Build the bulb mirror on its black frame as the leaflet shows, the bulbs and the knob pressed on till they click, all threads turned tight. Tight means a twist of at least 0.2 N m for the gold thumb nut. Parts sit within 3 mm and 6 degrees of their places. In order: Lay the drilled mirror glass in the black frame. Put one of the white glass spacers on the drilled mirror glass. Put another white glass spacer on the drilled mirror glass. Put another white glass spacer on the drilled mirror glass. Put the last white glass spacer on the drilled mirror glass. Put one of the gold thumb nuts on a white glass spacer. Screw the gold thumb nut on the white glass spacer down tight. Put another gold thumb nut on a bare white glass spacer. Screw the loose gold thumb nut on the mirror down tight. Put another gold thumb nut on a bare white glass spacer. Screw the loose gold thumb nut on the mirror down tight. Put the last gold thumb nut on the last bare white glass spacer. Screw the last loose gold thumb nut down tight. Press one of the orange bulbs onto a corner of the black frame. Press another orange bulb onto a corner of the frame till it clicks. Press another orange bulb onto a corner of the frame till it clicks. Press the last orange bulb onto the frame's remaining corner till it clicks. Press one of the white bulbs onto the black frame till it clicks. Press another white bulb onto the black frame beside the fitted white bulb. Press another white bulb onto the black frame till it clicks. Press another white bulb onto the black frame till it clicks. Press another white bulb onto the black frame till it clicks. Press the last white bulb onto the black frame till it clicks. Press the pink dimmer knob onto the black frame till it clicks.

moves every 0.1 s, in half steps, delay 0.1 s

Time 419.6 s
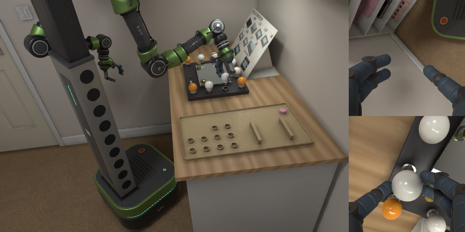C538 R546676545499600499445500583038t500472645i512527647m488526647e461637522 L388693610529592525430539440045t500532645i512469647m488470647e320611553

hold
R498518500502500500500
R498536500
R498544500502500500500
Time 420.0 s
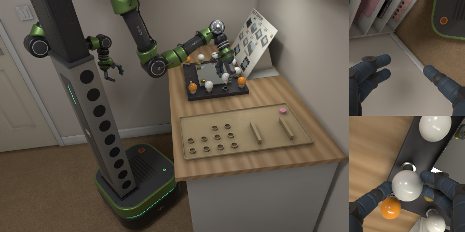C538 R546678545500600500445500583038t500472645i512527647m488526647e461637521 L388693610529592525430539440045t500532645i512469647m488470647e320611553

R498536500
R498522500
hold
R498504500
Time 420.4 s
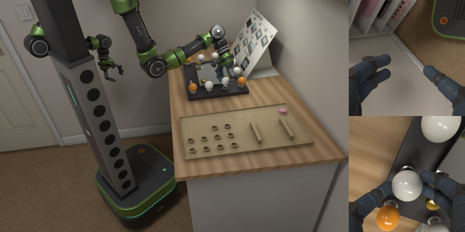C538 R546683545500600500445499583038t500472645i512527647m488526647e460638521 L388693609529592525430539440045t500532645i512469647m488470647e320611553

hold
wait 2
Rt500507498i500494498m500494499
R498504500t500516495i500487496m500488497
R498508500t500525491i500480493m500480494
